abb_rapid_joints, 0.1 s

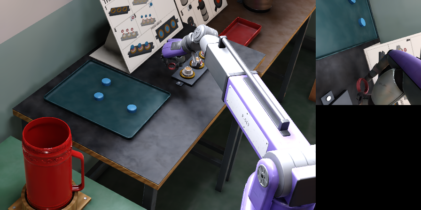R joints 59 88 160 27 -53 -83, 487 -617 77, 1 -44 -90, 100 8 -3, 10, tips 15 25 122, 15 64 122, 7 36 84, -8 31 77, -18 31 69. Torso joints 645. Base. Camera 246 951 1200, 13 -76 -64, -96 -25 10
MoveAbsJ [59.4,87.5,159.7,27.4,-52.9,-82.8], vmax, fine, tool0;
g_MoveTo 10.2;
Set_thumb [15.3,24.6,122.1];
Set_index [15.5,64.0,122.5];
Set_middle [6.7,35.5,84.3];
Set_ring [-8.2,30.7,76.6];
Set_little [-17.7,31.3,68.8];
Set_torso [644.6];
Set_base [0.0,0.0,0.0];

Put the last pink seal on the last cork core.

MoveAbsJ [63.8,87.4,171.0,29.5,-54.8,-87.3], vmax, fine, tool0;
g_MoveTo 8.5;
Set_thumb [15.8,26.6,121.6];
Set_index [15.4,63.1,122.5];
Set_middle [6.7,35.7,84.4];
Set_ring [-8.3,30.6,76.3];
Set_little [-17.0,31.5,69.3];
Set_base [0.1,-0.3,0.0];
